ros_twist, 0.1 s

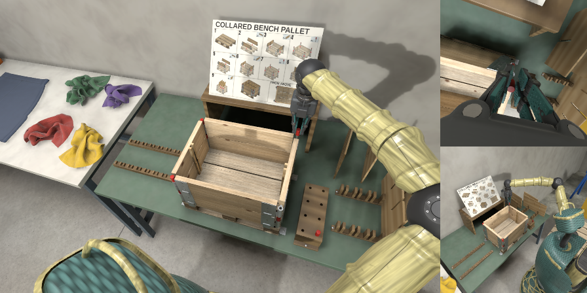R 802 -126 307, -1 1 -100, 9 -100 -1, 14. Base. Camera 136 -205 1062, 51 33 -79, 41 -90 -11

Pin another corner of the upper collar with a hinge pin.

twist: {linear: {x: 0.001, y: -0.004, z: -0.052}, angular: {x: 0.00, y: 0.00, z: 0.00}}
gripper: {position: 0.010}
cmd_vel: {linear: {x: 0.000, y: 0.000}, angular: {z: 0.00}}
